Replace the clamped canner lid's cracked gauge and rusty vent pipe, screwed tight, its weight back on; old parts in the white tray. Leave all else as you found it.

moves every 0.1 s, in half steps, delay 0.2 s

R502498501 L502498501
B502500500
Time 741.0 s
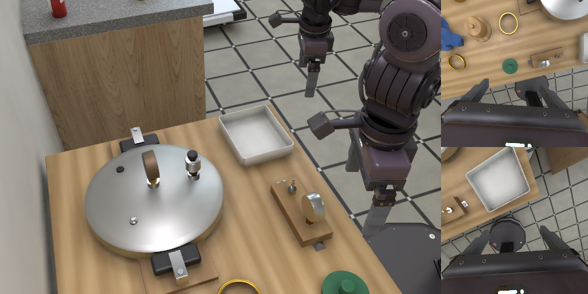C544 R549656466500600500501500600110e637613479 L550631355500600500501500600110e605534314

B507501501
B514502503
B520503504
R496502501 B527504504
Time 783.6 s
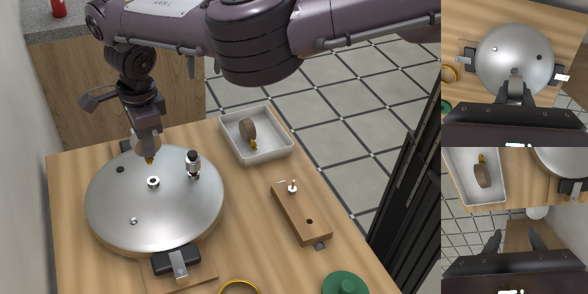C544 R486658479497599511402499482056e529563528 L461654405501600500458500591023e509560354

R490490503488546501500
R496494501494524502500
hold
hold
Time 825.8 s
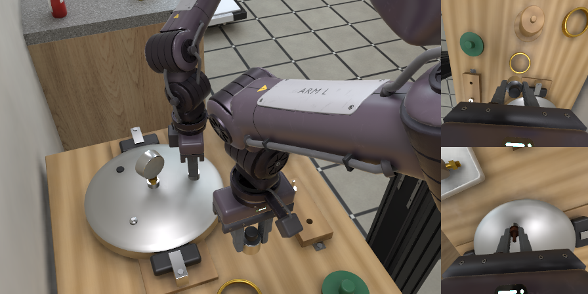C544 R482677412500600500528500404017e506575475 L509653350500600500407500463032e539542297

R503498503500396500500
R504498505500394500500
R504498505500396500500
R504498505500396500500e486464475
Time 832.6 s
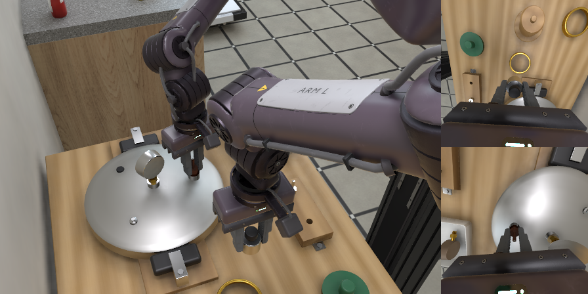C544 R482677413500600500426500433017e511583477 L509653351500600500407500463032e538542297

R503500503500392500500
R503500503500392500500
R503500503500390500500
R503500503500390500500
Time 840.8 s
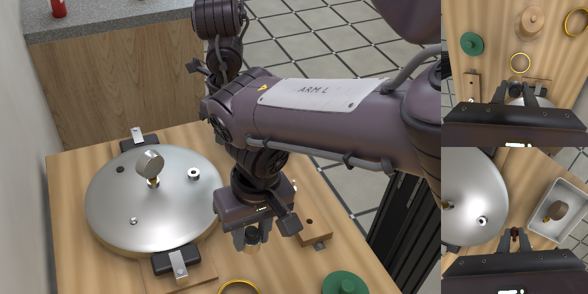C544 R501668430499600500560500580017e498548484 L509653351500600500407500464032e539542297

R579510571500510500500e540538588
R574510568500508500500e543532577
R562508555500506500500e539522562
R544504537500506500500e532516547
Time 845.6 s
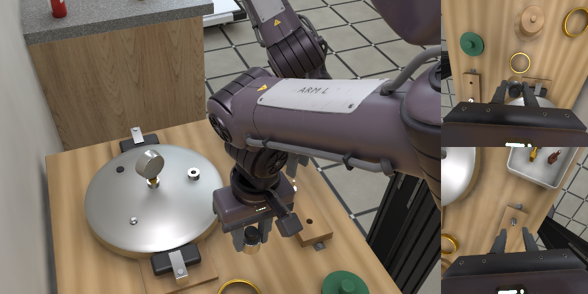C544 R538671408499600500569500573034e505574468 L509653351500600500407500464032e538542297

R502500499
R500502500
hold
hold
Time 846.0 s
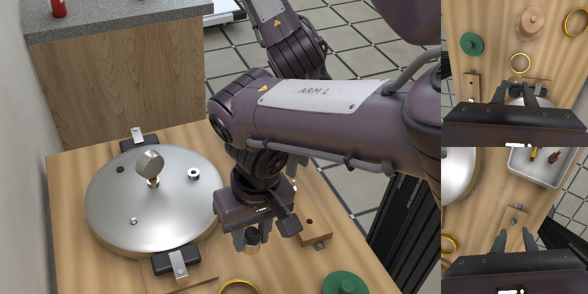C544 R537672408499600500569500573034e505574468 L509653350500600500407500463032e538542297

R503498503
hold
R501512502500498500500
R501536502499494498500
R501554502498494499500
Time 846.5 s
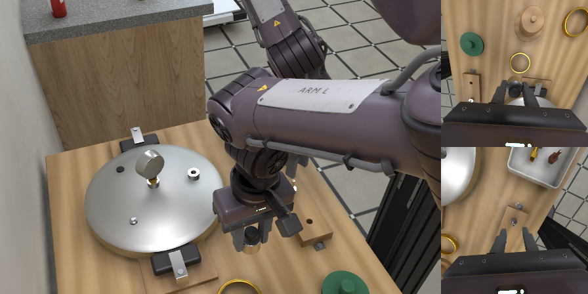C544 R537672408499600500568500573034e505574468 L509653351500600500407500464032e538542297

R501562502498496501500
R501558502
R502542501
R502522501
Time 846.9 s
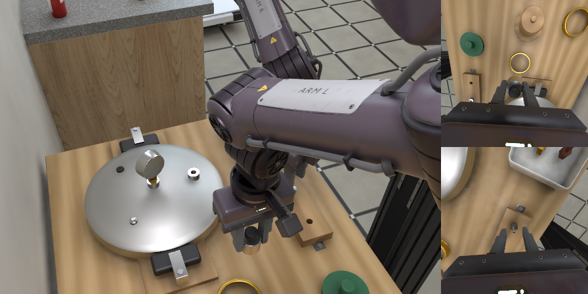C544 R537684408500600500566500575034e508579466 L509653351500600500407500463032e538542297

R502508501
hold
hold
R501498502500500500466
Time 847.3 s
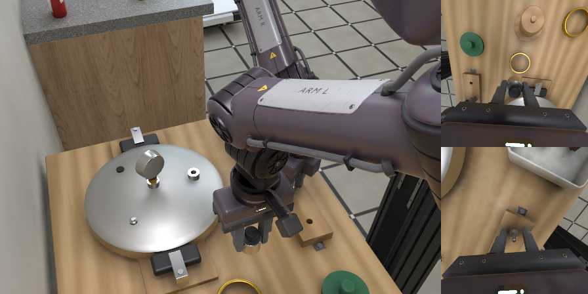C544 R537689408500600500566500575034e509581466 L509653351500600500407500464032e538542297

hold
hold
hold
hold
hold
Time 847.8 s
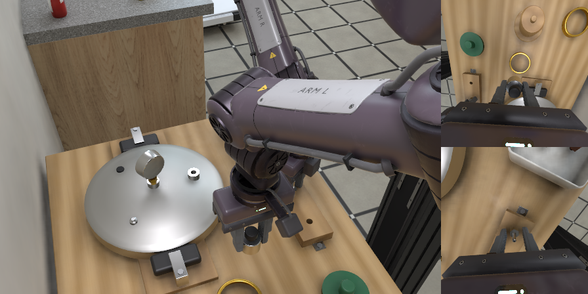C544 R537689408500600500566500575034e509581466 L509653351500600500407500463032e538542297

R503496503
R501478504
R495456504
R480436504
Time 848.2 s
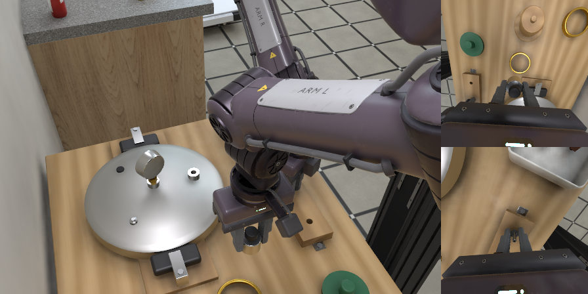C544 R537688408500600500566500575017e508580466 L509653351500600500407500463032e538542297

R460426505
R434438509
R414458511502498499500
R405472509
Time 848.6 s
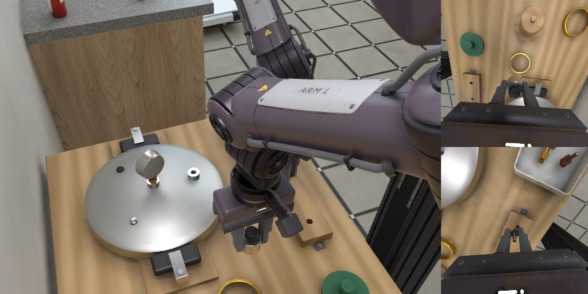C544 R530674408500600499566501576017e503570471 L509653351500600500407500463032e538542297

R403478510500498500500
R403480511
R403480511498498501500
R403480510
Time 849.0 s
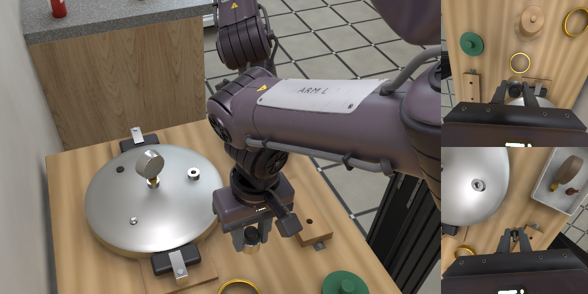C544 R508668410500600500565499576017e500562475 L509653351500600500407500464032e539542297

R407482510501498502500
R428484509
R450488506
R476494505
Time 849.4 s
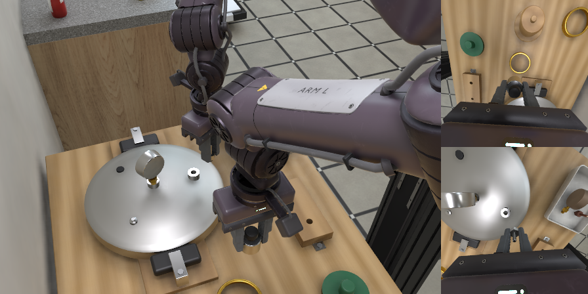C544 R489665412500600500564500577017e499558475 L509653351500600500407500464032e539542297

R495496504
hold
hold
hold
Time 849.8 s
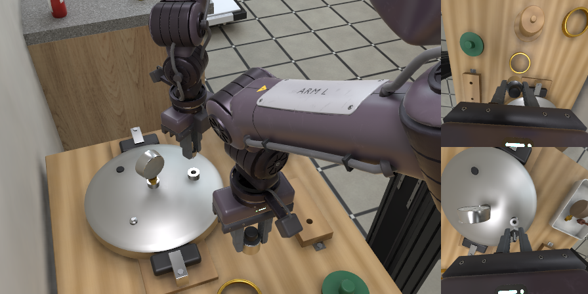C544 R482663413500600500563500577017e499556475 L509653351500600500407500463032e539542296

hold
R502516501499484498500
R502534501499468498500
R502542501498460501500
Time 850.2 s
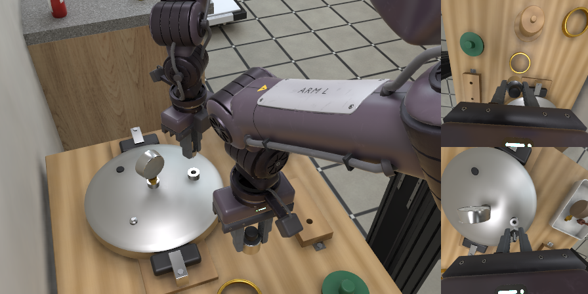C544 R482665412501600500560500580017e499557474 L509653351500600500407500463032e539542296

R502542501498460501500e499496467
R503534503500474500500e498490463
R501522502e501498475
R502518501e504506484
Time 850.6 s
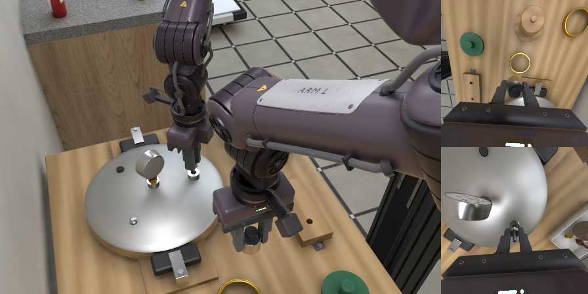C544 R482674412501600500536500593017e499557468 L509653351500600500407500464032e539542296

R503516503e504508491
hold
hold
hold
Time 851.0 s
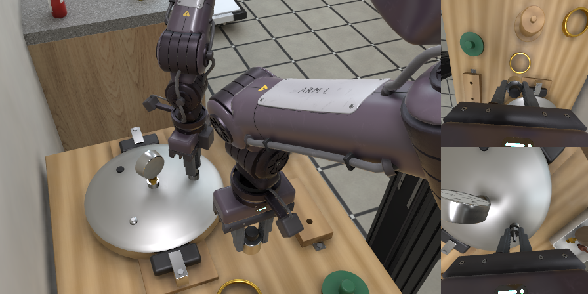C544 R482676412501600500536500593017e499558466 L509653351500600500407500464032e539542297

hold
R502506501500544500500
R502506501500588500500
R502506501498604501500
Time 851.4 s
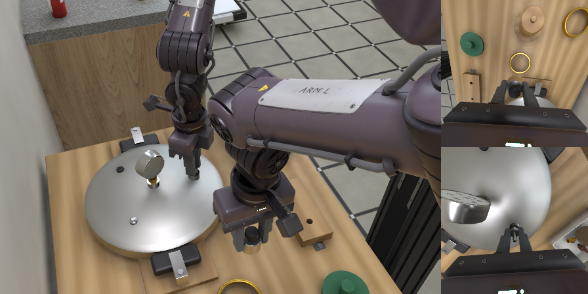C544 R482676412501600500548500588017e499559467 L509653351500600500407500463032e539542297

R501506502498606501500
R501506502500606500500
R501506502500606500500
R501506502500606500500
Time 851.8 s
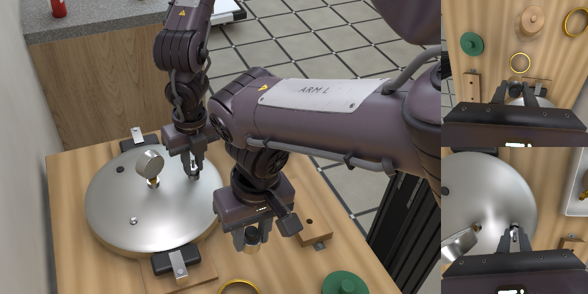C544 R482676412500600499593500537017e501564471 L509653351500600500407500464032e539542297

R501506502500606500500
R501506502500606500500
R501506502500606500500
R501506502500606500500
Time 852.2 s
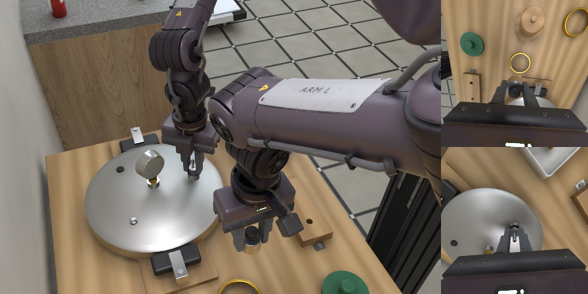C544 R482676412500600500587500451017e504573475 L509653351500600500407500463032e539542297

R501506502500606500500
R501506502500606500500
R501506502500606500500
R501506502500606500500
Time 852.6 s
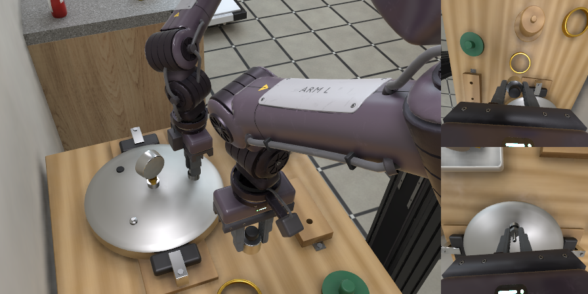C544 R482676412500600500525500403017e508579476 L509653351500600500407500463032e539542297

R501506502500606500500
R501506502500606500500
R501506502500606500500
R501506502500606500500
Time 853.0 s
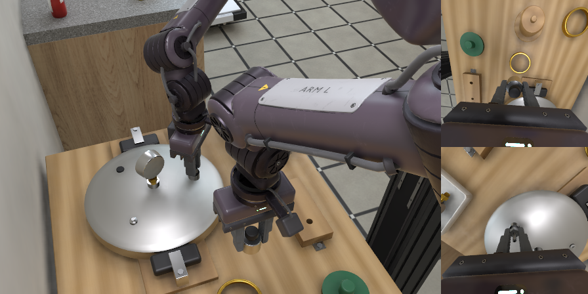C544 R482677412500600500457500410017e511584477 L509653351500600500407500463032e539542297

R501506502500606500500
R501506502500606500500
R501506502500606500500
R501506502500606500500
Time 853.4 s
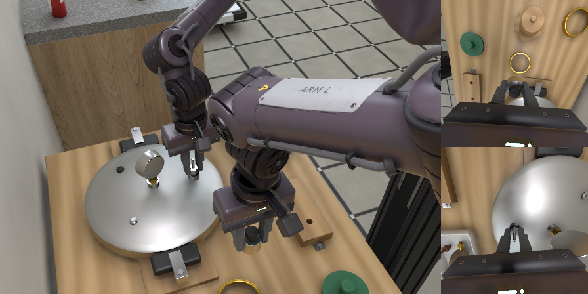C544 R482677412500600501405500468017e516589476 L509653351500600500407500463032e539542297

R501506502500606500500
R501506502500606500500
R501506502500606500500
R501506502500606500500
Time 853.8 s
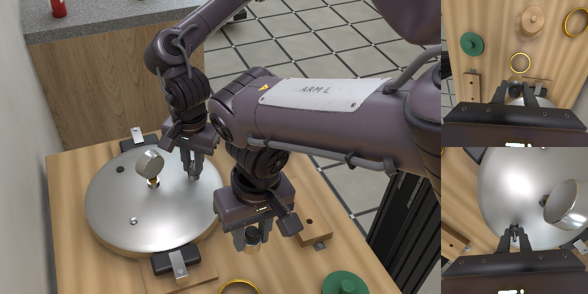C544 R482677412500600501416500554017e522596474 L509653351500600500407500463032e539542297

R501506502500606500500
R501506502498606501500
R501506502498606501500
R501506502500606500500
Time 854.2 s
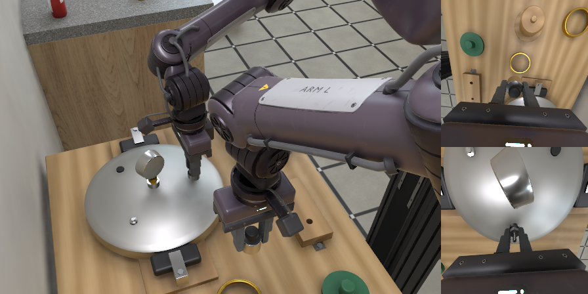C544 R482677412501600500479500598017e528601472 L509653351500600500407500463032e539542297

R501506502500600500500
R501506502498562501500
R501506502498522501500
hold
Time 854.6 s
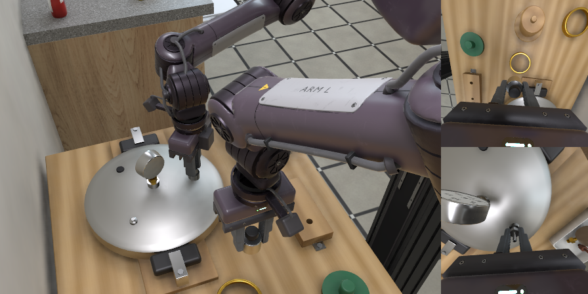C544 R482677412501600500541500591017e534604469 L509653351500600500407500464032e538542297

hold
R501506502500502500514
hold
hold
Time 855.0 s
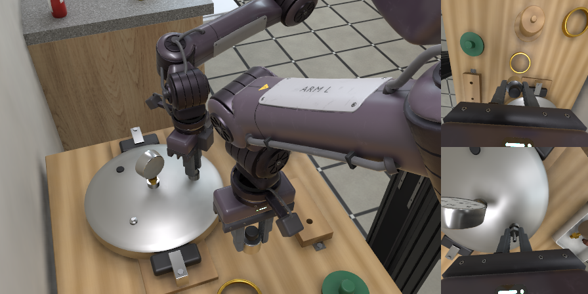C544 R482677412501600500545500589017e535605469 L509653351500600500407500464032e538542297

hold
hold
hold
R504496505499474502500
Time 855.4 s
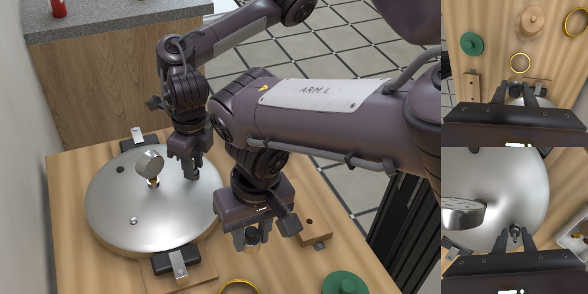C544 R482678412501600500546499589031e535605469 L509653350500600500407500463032e539542297

R506496505498430501500
R503496503500400500500
R501498504500392500500
R501498502500392500500
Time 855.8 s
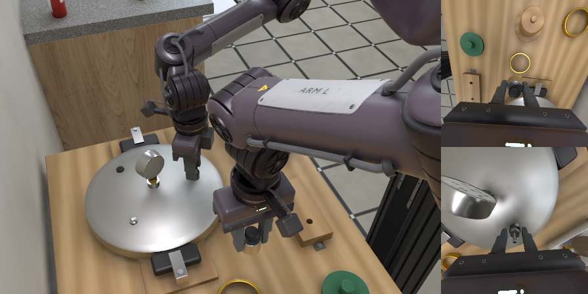C544 R482677412501600500512500599031e533604471 L509653351500600500407500463032e539542296

R501498502500392500500
R502498501500392500500
R503498503500392500500
R503498503500392500500
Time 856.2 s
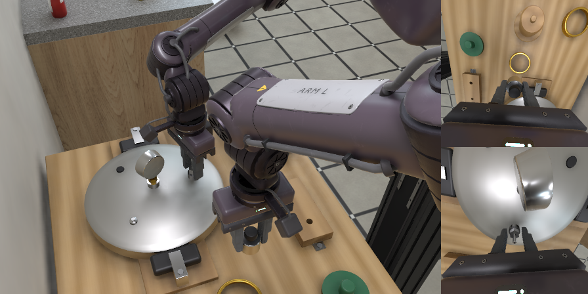C544 R482678412500600501427500568031e524597474 L509653351500600500407500464032e539542296

R502498501500392500500e470468503
R501498502500392500500
R501496502500392500500
R502498501500392500500
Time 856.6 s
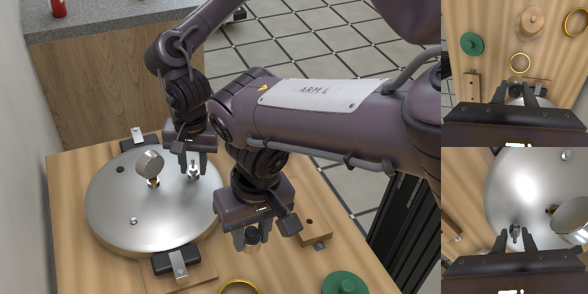C544 R482677412500600501400500502031e519593475 L509653351500600500407500463032e539542297

R502498501500390500500
R502498501500390500500
R502498501500392500500
R503498503500392500500
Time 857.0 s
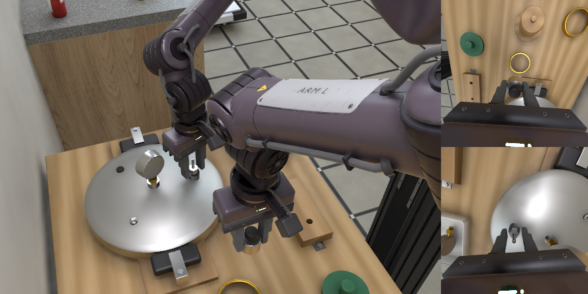C544 R482677412499600501440500420031e513586476 L509653351500600500407500464032e539542297

R501496504500392500500
R501496502498392501500
R502498501498392501500
R503498503500392500500
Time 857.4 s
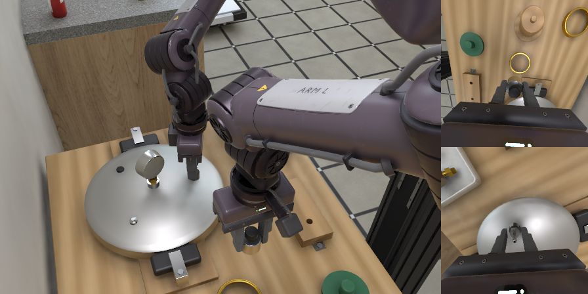C544 R482677412499600500509501400031e510581476 L509653351500600500407500463032e539542297

R502498501500390500500
R502498499500390500500
R502498501500392500500
R502498501500392500500
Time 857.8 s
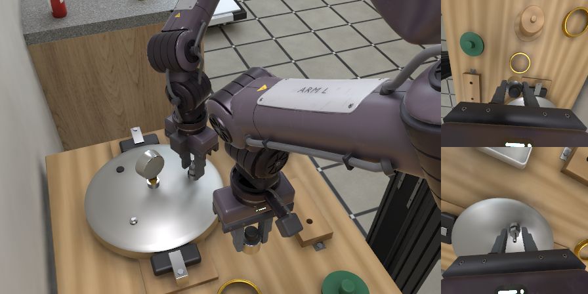C544 R482677413499600500580500440031e506575475 L509653351500600500407500464032e539542297

R503498503500392500500
R503498503500392500500
R502498501500390500500
R502498501500390500500
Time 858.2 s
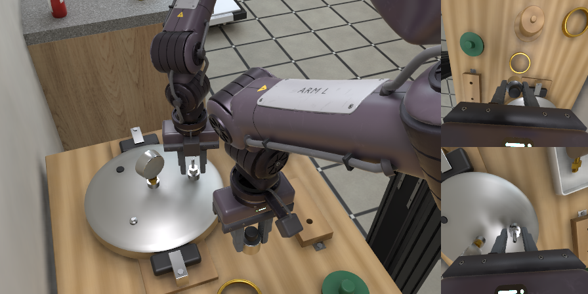C544 R482677412500600500596500529031e502566472 L509653351500600500407500463032e539542297

R502498501500392500500
R501498504500418500500
R501496504500460500500
hold
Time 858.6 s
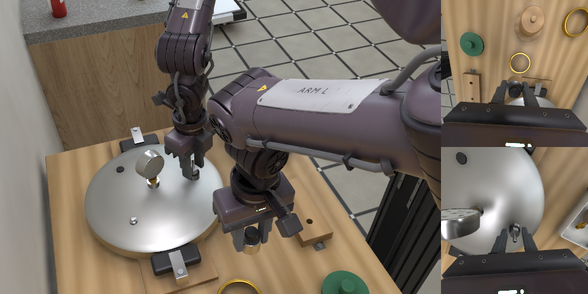C544 R482677412500600500549500587031e500559467 L509653350500600500407500463032e539542297

hold
R502500501
hold
hold
R502498501500500500469
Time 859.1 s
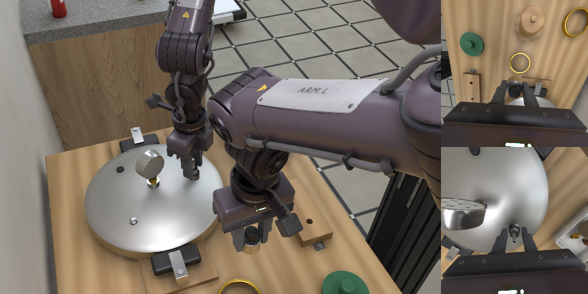C544 R482677413500600500545500589031e499559467 L509653351500600500407500464032e538542297

hold
hold
R503498503
hold
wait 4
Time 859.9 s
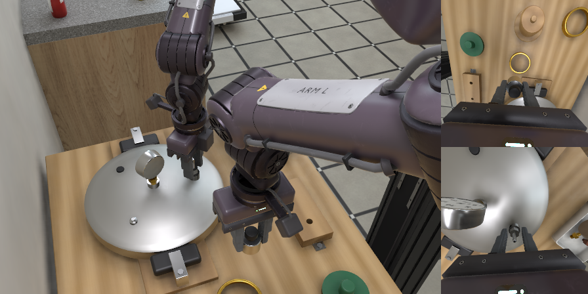C544 R482677412501600500545500589027e499559467 L509653351500600500407500463032e539542297

hold
R502498501498526501500
R502498501498570501500
R502498501500598500500
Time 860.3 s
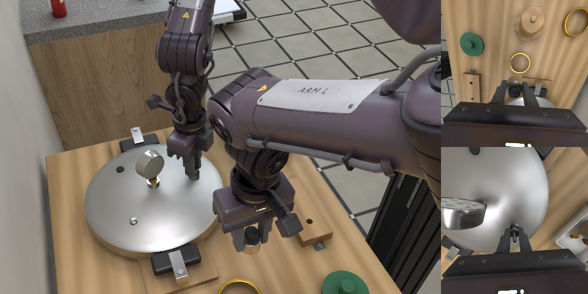C544 R482677412501600500548500588017e500559467 L509653351500600500407500463032e539542297

R502498501498608501500
R502498501498610501500
R502498501500608500500
R501498502500608500500
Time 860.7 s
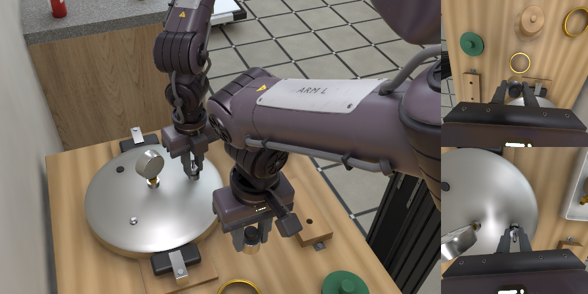C544 R482677412500600500595500532017e502567472 L509653351500600500407500463032e539542297

R501498502500608500500
R501498502500608500500
R501498502500608500500
R501498502500610500500
